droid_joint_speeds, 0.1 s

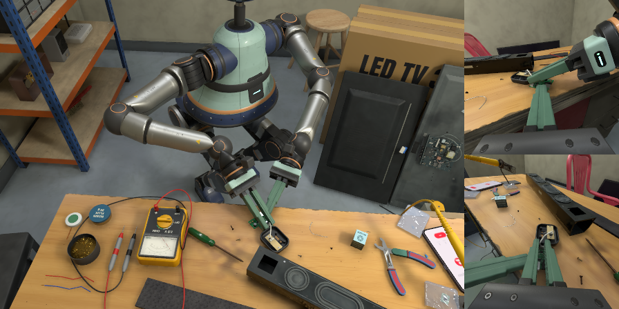R joints 112 77 -116 115 37 -44 -113, 570 -369 751, 88 -5 -48, -5 -100 1, 11. L joints 82 -18 -96 46 127 -5 140, 539 -334 742, 36 -91 -20, -93 -37 1, 0. Torso joints 40. Camera 868 -744 1521, -51 44 -74, 65 76 0

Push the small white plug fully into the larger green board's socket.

[-0.01, 0.00, -0.01, -0.02, 0.05, 0.02, -0.04, 1.00, 0.00, 0.00, 0.01, -0.01, 0.00, -0.01, -0.01, 0.98, -0.001]
